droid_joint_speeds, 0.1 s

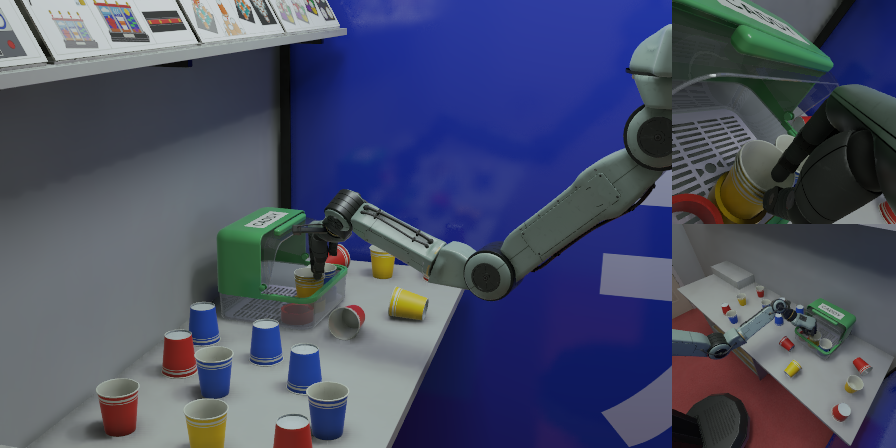R joints 0 39 71 -38 -72 50, 839 -119 115, 22 -17 -96, 62 -74 27, 2, tips 19 39 149, 22 67 151, 8 53 80, -13 51 71. Torso joints 652. Base. Camera -158 1530 742, 48 -84 -26, -87 -50 1

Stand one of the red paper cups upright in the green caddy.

[-0.06, 0.01, 0.26, -0.05, -0.17, -0.53, 0.89, 0.000, 0.000, 0.000, 0.004, -0.017, -0.007, 0.000, 0.000, 0.000, 0.000, -0.008, 0.020, -0.001, 0.000, 0.000, 0.00]
